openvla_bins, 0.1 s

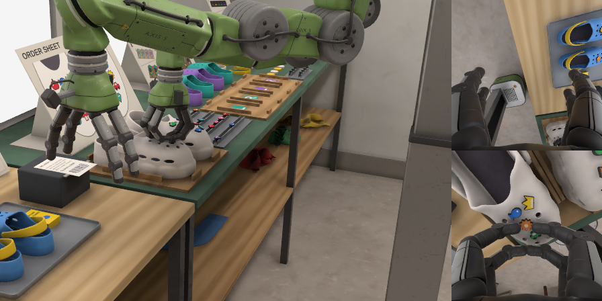R -140 -19 1547, -7 96 28, 83 -10 55, 14, tips 19 -15 130, 18 15 131, -18 6 127, -18 -7 127. L -218 16 1046, -4 93 36, -83 -23 51, 126, tips 18 74 147, 18 -74 147, -18 -74 147, -18 74 147. Base. Camera 626, 4 -93 -36

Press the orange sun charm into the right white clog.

128 128 128 128 129 127 26 128 126 129 128 131 129 128 130 128 128 126 128 128 128 128 128 128 128 255 128 128 128 128 128 128 128 128 128 128 128 128 128 128 128
